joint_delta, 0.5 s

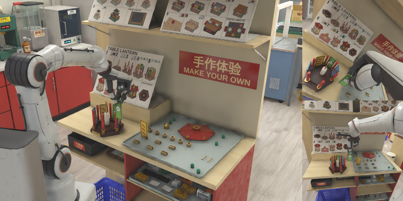R joints 6 -14 119 -33 45 21, 556 -88 215, 5 -3 -100, 89 -45 6, 0, tips 21 56 176, 34 77 178, 9 77 178, -14 60 80, -31 59 72. Torso joints 453. Base. Camera -814 -572 831, 90 21 -39, 22 -97 0

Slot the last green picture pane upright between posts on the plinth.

R327520448345619681500t501509497i499496498m500496498r500500500l501500500 B500500500
